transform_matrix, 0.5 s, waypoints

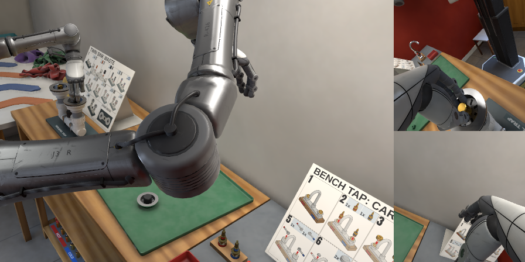R 667 -140 490, 0 0 -100, 100 0 0, 104, tips 9 -10 133, 25 112 135, 7 113 135, -11 113 131. L 438 589 193, 0 -1 -100, 13 99 -1, 14, tips 16 -33 135, 26 -64 135, 7 -63 135, -12 -46 60. Base. Camera 239 -785 843, 42 75 -51, 88 -46 5
right matrix: 0.000 1.000 -0.002 0.667 1.000 0.000 -0.002 -0.140 -0.002 -0.002 -1.000 0.490; gripper: 0.104; thumb: 0.009 -0.010 0.133; index: 0.025 0.112 0.135; middle: 0.007 0.113 0.135; ring: -0.011 0.113 0.131
left matrix: -0.992 0.129 0.000 0.438 0.129 0.992 -0.006 0.589 -0.001 -0.005 -1.000 0.193; gripper: 0.014; thumb: 0.016 -0.033 0.135; index: 0.026 -0.064 0.135; middle: 0.007 -0.063 0.135; ring: -0.012 -0.046 0.060
base: 0.000 0.000 0.000

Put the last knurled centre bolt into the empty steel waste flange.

right matrix: 0.000 1.000 -0.003 0.667 1.000 0.000 -0.002 -0.140 -0.002 -0.003 -1.000 0.489
left matrix: -0.889 -0.459 -0.004 0.439 -0.458 0.889 -0.004 0.589 0.005 -0.002 -1.000 0.194; gripper: 0.024; thumb: 0.015 -0.030 0.135; index: 0.026 -0.071 0.135; middle: 0.007 -0.069 0.135; ring: -0.011 -0.044 0.065
